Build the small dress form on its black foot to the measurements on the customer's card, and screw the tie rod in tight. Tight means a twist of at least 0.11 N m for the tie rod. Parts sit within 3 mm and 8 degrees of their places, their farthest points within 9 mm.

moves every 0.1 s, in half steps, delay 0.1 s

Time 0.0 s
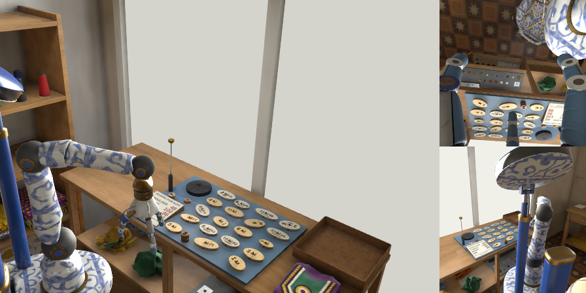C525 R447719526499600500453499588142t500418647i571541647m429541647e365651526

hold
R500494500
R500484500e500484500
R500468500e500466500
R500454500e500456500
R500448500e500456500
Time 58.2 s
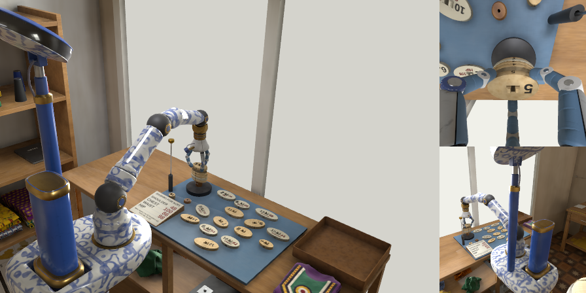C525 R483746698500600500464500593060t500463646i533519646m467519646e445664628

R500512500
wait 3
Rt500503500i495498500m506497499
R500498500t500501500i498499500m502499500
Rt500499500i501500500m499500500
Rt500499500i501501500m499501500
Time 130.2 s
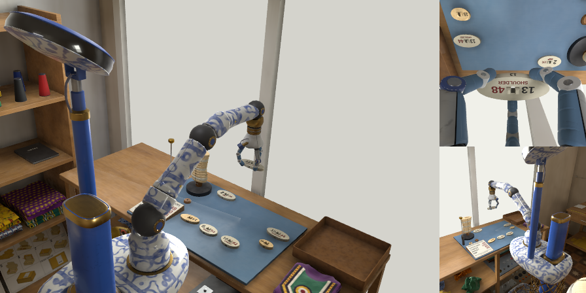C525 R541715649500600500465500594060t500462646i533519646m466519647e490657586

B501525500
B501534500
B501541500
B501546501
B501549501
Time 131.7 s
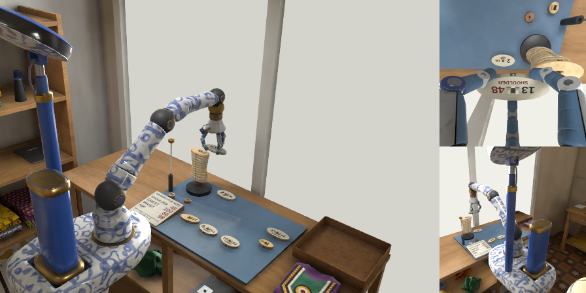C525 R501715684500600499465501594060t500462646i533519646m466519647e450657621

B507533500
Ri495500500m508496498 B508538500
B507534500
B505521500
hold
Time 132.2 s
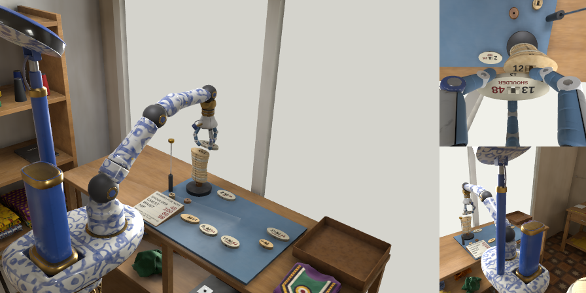C525 R491715697500600499465501594061t500462646i533519646m466519647e440657633

hold
hold
hold
hold
hold
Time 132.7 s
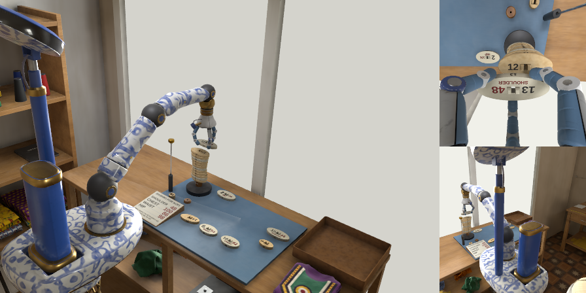C525 R491715698500600499465500594061t500463646i533519647m466520647e439657635

R491504499
R478510500
R466516500
R461522498
R470526499
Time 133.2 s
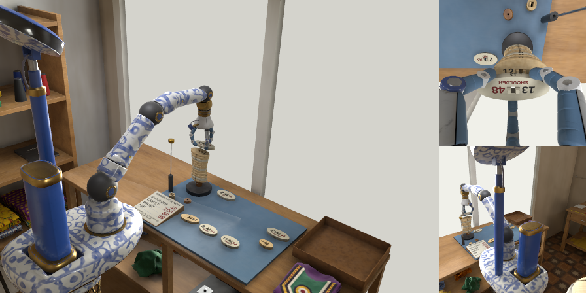C525 R487717698500600500465500594061t500463646i533519647m466520647e437653633

R485524499
R497520499
R500514500
R500508500
hold
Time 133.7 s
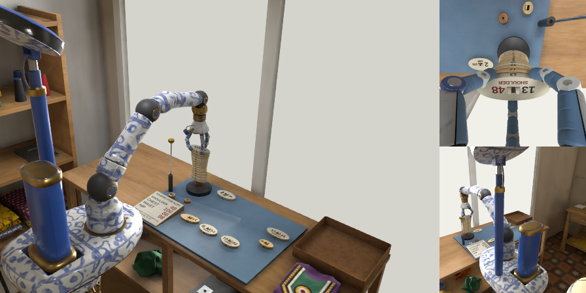C525 R483723697500600499465501594061t500463646i533519647m466520647e434651632

hold
Rt500501500i497500499m504497499
R500500500t500499500i499500500m501500500
Ri501501500m499500500
Rt500498500i502501500m499501500
R500498500t500498500i502502500m498501500
Rt500497500i503502500m498502500
R500496500t500493500i507504500m494504500
R500492500m496503500
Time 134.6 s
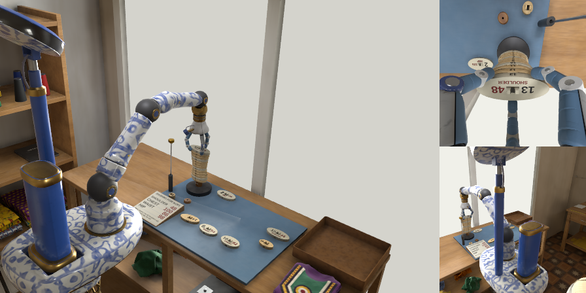C525 R483723698500600499465501594067t500459646i536521647m463521647e434651632

R501480497m497502500
R500468494i502501500
R496454474
R494452451500498500500
R490478420500494500500
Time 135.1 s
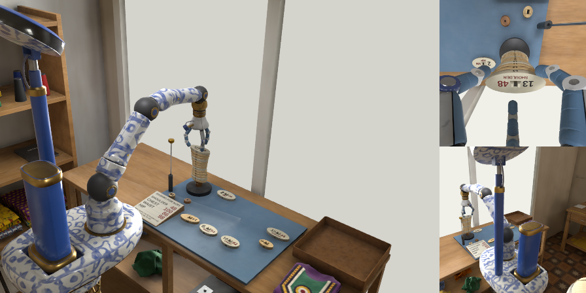C525 R482715694500600500465500594078t500453646i541524647m459524647e433649630

R488516397500494500500
R488552391498494501500
R490574397498492501500
R491588405498490501500
R491594409498490501500
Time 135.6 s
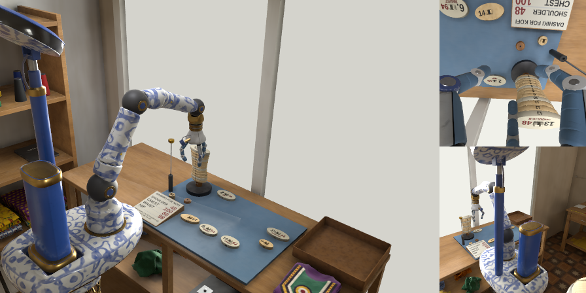C525 R480725668500600500459500591078t500453646i541524647m459524647e426636613

R489596410500490500500
R489598412500490500500
R489596412500492500500
R490596414498492501500
R491594422498494501500
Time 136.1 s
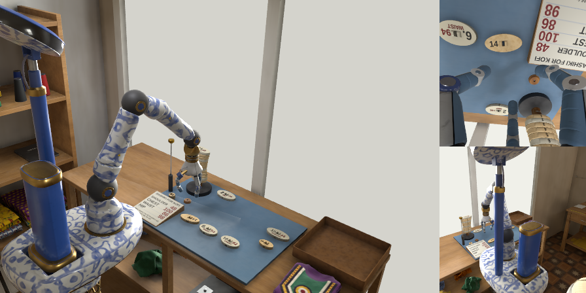C525 R477751644500600501451499587078t500453646i541524647m459524647e427634607

R494588436500496500500
R497566460500496500500
R496544480
R498522494
hold
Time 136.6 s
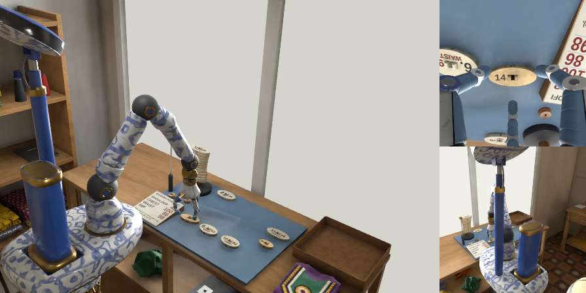C525 R475769632499600500448499585078t500453646i541524647m459524647e436638607

hold
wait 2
R500506500t500503500i498499500m502498500
R500512500499502498500t500505500i496498500m504497500
R500516500
R500518500t500502500
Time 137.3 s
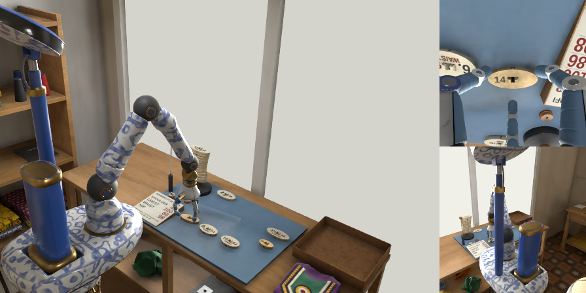C525 R476771632500600500448500586074t500456646i540523647m461522647e437639608

R500520500t500505500i493496499m507496499
R501518502t500501500i498499500m502499500
R500516500m500501500
R500514500
R500510500m498501500
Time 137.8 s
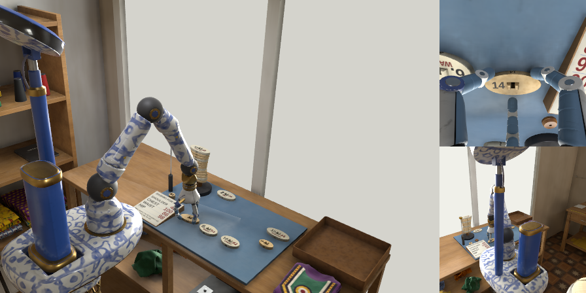C525 R476775632500600500448500586064t500460646i535520646m466520646e440642611

hold
hold
Rt500502500i498499500m502499500
Rt500508500i493496500m507496500
Rt500511500i490494500m510494500
Rt500511500i490494500m510494500
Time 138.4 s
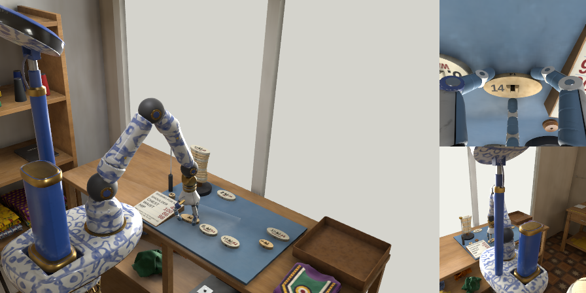C525 R476777632500600500448500586062t500461646i534520646m466520646e441643611

Rt500501500i497498499m503498499
Rt500503498i493496497m507496497
R502498499i494497497
R500484500i494498498
R500464504i495500499m507496498
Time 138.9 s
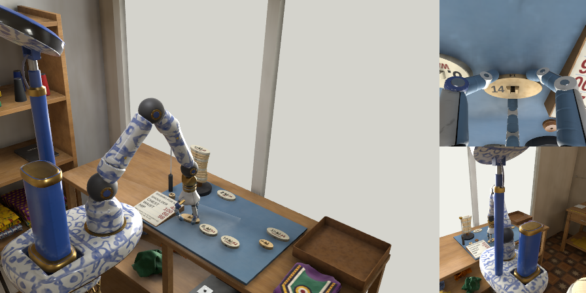C525 R476776632500600500448500586052t500467646i529516646m470517646e441642611

R502436516500502500500
R508410531500504500500
R511398551500506500500
R516396569500506500500
R519400583498508501500
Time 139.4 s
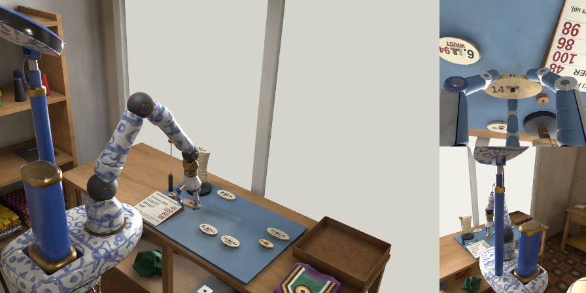C525 R477758639501600500451500587052t500467646i529516646m470517646e431636607

R520402589501508502500
R520404589501508502500
R520406589500508500500
R520406589500510500500
R521406593500510500500
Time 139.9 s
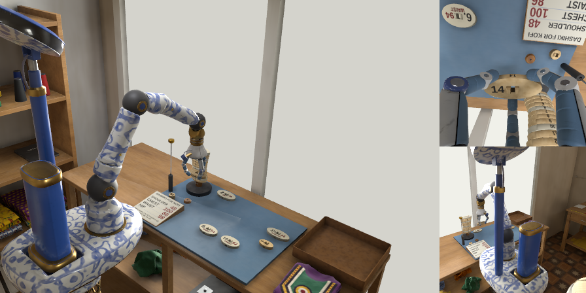C525 R482732661501600499457501590052t500467646i529516646m470517646e427636611

R522416596502508499500
R525430602502508499500
R526456606501506502500
R525484602501504502500
R518508574i494500499m507495498
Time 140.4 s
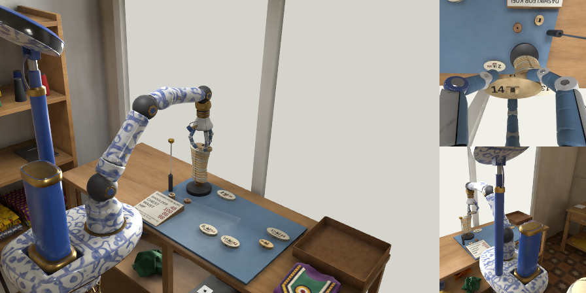C525 R488712687500600499464501593052t500467646i529516646m470517646e435646626

R510520541502502499500
R504514516
R502506506
hold
hold
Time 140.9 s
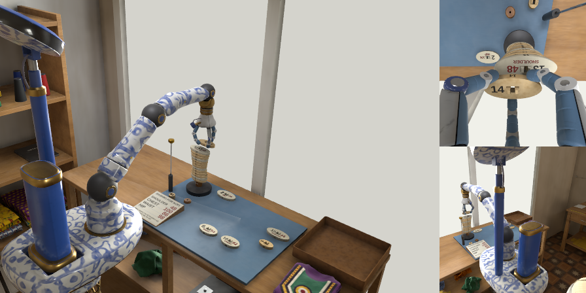C525 R491714698500600500465500594052t500467646i529517646m469517646e440657635

R489500500
R478504500
R465506499500498500500
R461510498
R471516498500498500500
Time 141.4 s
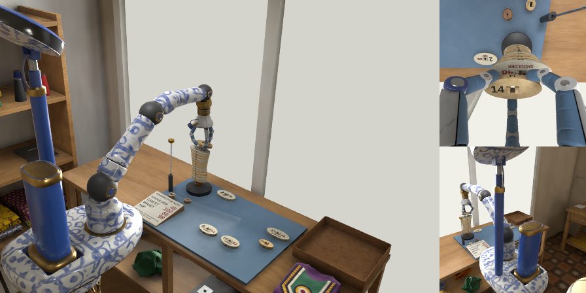C525 R486715698500600500465500594052t500467646i529517646m469517646e437653633

R487520499
R498518501e491498504
R500514500e493500505
R500508500
hold
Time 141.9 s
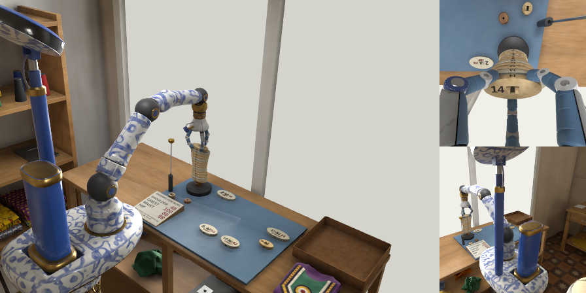C525 R482720698500600500464500593052t500467646i528517646m469517646e434651633

hold
Rt500502500i497500500m506497499
R500500500t500501500i499500500m502499500
Rt500499500i501500500m499500500
Rt500499500i501501500m499500500
Rt500498500i502501500m499501500
Rt500497500i503502500m498501500
R500496500t500494500i507504500m495503500
R500492500t500494500i508505500m496503500
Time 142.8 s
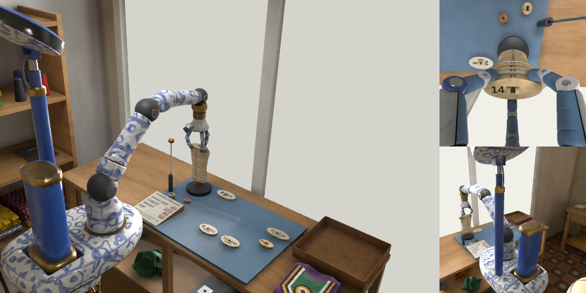C525 R482720698500600500464500593058t500464646i531518646m466518647e434651633

R501480497t500495501
R502468495i503502501
R514456480
R528450461t500499500m500501500
R547472433
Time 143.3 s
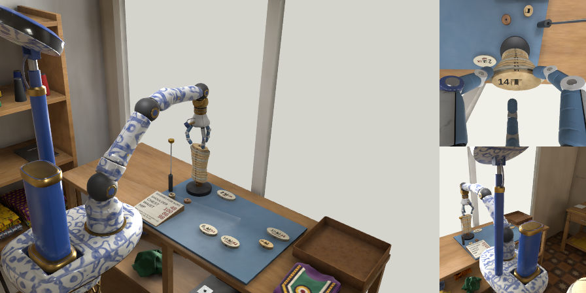C525 R484712695500600500464500593070t500458647i538522647m463521647e434650631

R560500412
R569528402
R570542404
R568552405
R568556405
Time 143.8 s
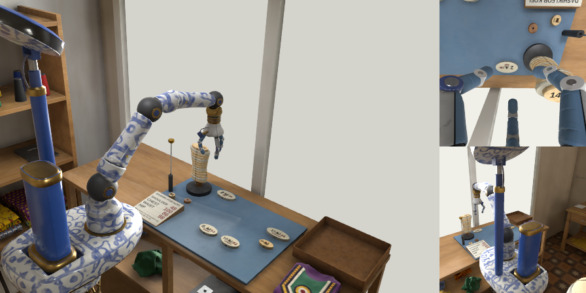C525 R501716672500600500464500593070t500457647i538522647m463521647e438645621

R568558405
R568558405
R566558406
R566558404
R568556405
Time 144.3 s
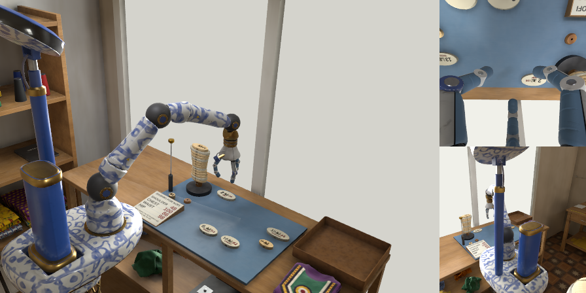C525 R519732647500600500464500593070t500457647i538522647m463521647e447648612

R569556407
R567558407
R564558406
R566558406
R568556405
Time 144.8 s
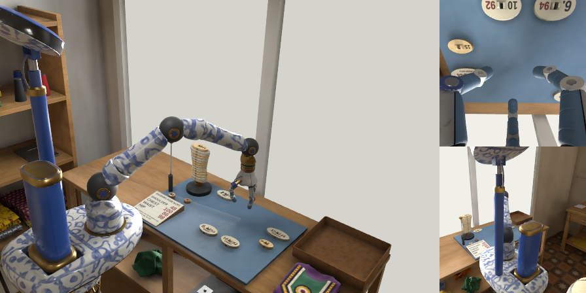C525 R537747622499600500464499593070t500457647i538522647m463521647e461657604

R567558407
R565558408
R560562417
R550562429
R532552455
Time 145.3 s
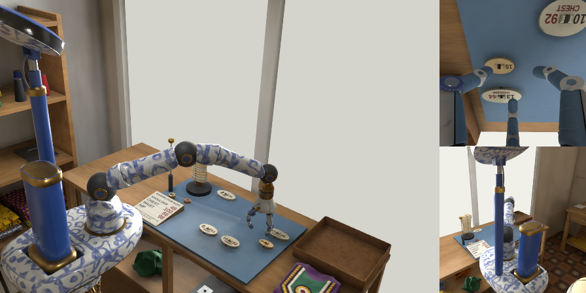C525 R554764598499600501464499593070t500457647i538522647m463521647e475677593

R515536479
R507518495
R502506499
hold
hold
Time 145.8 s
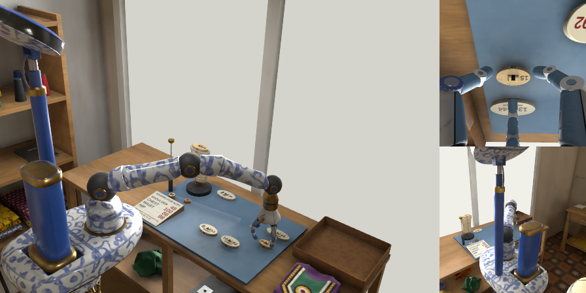C525 R557770594500600501464499593070t500457647i538522647m463521647e479686589

R498504501500502500500t500503500i497498500m502498500
R498512501t500505500i495497500m504497500
R498516501498502501500t500505500
R498518501t500501500i498499500m502499500
R500518500t500505499i494496499m506497499
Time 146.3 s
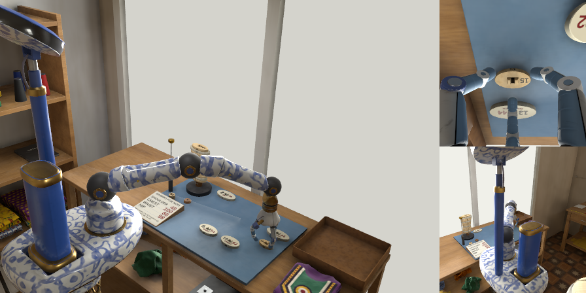C525 R557773594500600500465500594062t500461647i534520647m466519647e479687590

R500516500t500502500i498499500m502499500
R500514500t500504499i496498499m504498499
R500514500t500499500i501501500m499501500
R500510500t500499500
hold
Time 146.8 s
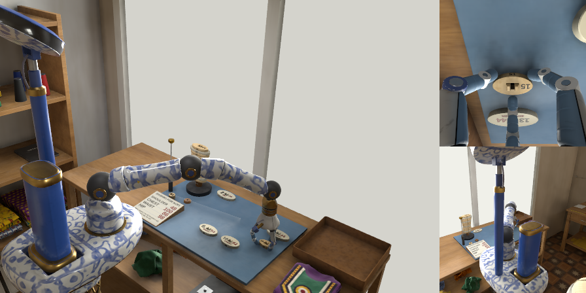C525 R557777594500600500465500594055t500464646i530518646m470518646e479689590

Ri501500500
hold
Rt500502500i498499500m502499500
Rt500508500i493496500m506496500
Rt500511500i490494500m510494500
Rt500511500i490494500m509494500
Rt500501499i498499499m502499499
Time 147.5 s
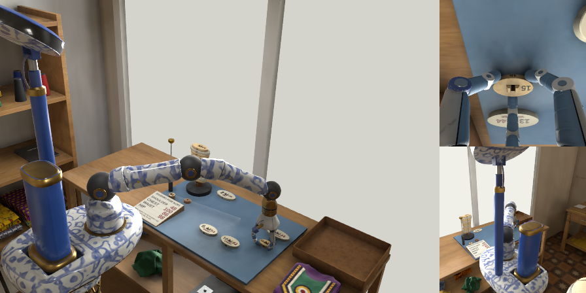C525 R557777594500600500465500594044t500471647i526515647m474515647e479690590

Rt500503498i494497497m506497497
R500498500t500504498m507496497
R500484500
R497468503
R488442518
R478420537
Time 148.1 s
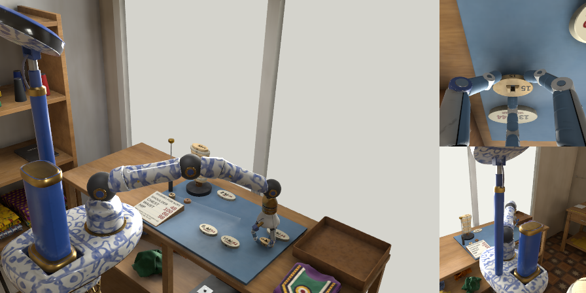C525 R557774594500600500465500594043t500471646i525514646m474515646e479687590

R461416560
R448424576500500500500
R442430587e450422547
R439434592
R438438595
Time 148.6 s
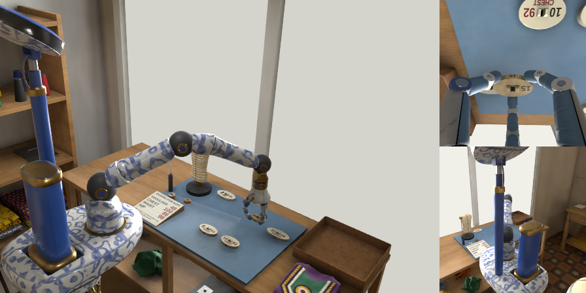C525 R546754610501600500465501594043t500471646i525514646m474515646e469666598

R438438595501500502500
R438438595
R440440594
R440440594
R440440594
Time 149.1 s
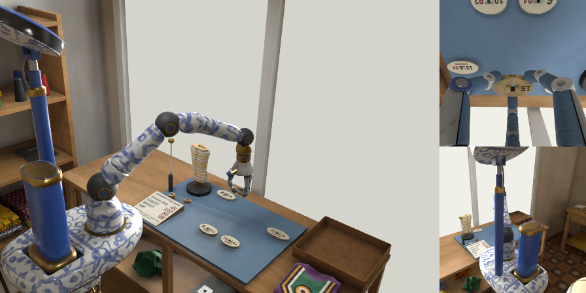C525 R530738635501600500466501594043t500471646i525514646m474515646e455653608

R439440592
R439440592
R439438592
R440440594
R440440594503500501500
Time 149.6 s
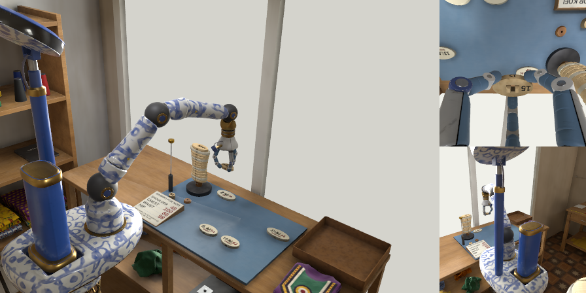C525 R514721660501600499466501594043t500471646i525514646m474515646e445648616

R440442594
R436448596
R435458598
R438476595
R447494585
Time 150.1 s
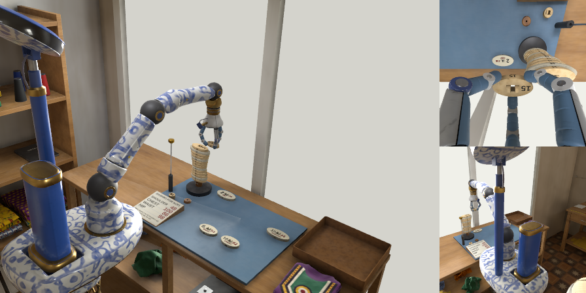C525 R497707685500600500465500594042t500471646i525514646m474515646e440651627

R465510559
R480518531i494499498
R494512511
hold
R500500500
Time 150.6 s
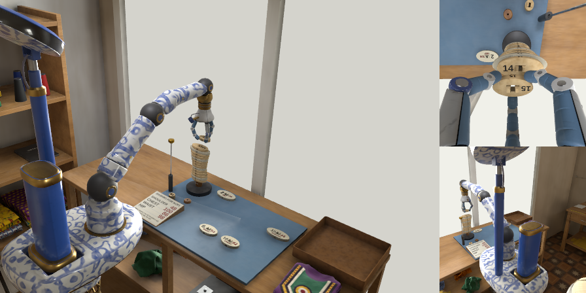C525 R488708699500600500465500594043t500471646i525515646m474515646e438656635

R499500498
hold
hold
R493504498
R486510497
